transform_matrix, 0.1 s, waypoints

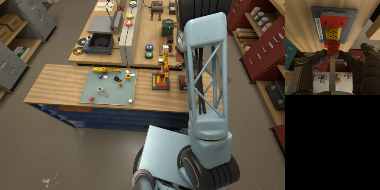R 698 5 956, 12 -51 -85, 98 21 1, 28, tips 0 -26 176, 30 95 176, 0 25 178, -30 95 176. Base. Camera 4 221 1701, 47 13 -87, 28 -96 0
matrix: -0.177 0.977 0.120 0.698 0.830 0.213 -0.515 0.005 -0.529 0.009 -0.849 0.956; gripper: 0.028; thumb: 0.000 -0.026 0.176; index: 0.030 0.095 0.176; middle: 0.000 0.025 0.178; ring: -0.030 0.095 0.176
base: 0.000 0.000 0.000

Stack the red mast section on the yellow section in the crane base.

matrix: -0.176 0.976 0.124 0.698 0.833 0.215 -0.510 0.007 -0.525 0.013 -0.851 0.950; gripper: 0.014; thumb: 0.000 -0.012 0.171; middle: 0.000 0.002 0.170; ring: -0.030 0.096 0.176
